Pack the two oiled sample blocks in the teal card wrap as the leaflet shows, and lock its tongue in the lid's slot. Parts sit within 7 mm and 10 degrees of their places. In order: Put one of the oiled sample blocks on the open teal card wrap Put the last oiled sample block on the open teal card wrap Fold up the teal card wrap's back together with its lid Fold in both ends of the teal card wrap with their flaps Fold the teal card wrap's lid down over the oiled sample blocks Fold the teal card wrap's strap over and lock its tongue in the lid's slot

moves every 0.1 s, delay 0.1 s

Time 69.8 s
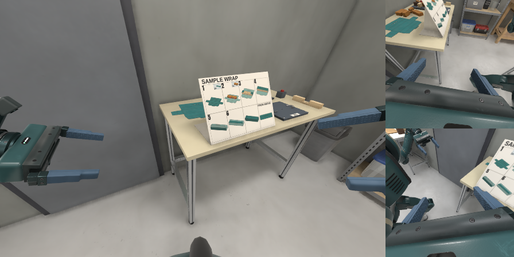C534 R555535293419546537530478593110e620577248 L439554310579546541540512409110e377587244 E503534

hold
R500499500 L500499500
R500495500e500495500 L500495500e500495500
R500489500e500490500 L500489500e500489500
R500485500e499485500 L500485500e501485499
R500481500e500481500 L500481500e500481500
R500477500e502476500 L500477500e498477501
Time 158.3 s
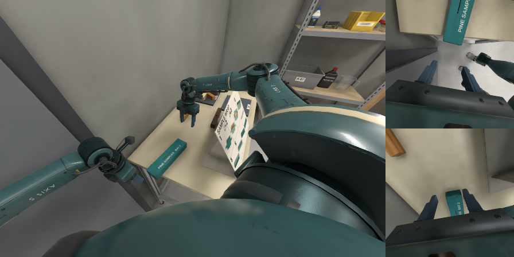C544 R490619388494599491583500444060e550541350 L440620311511598518585500447060e390563241 E458544

done
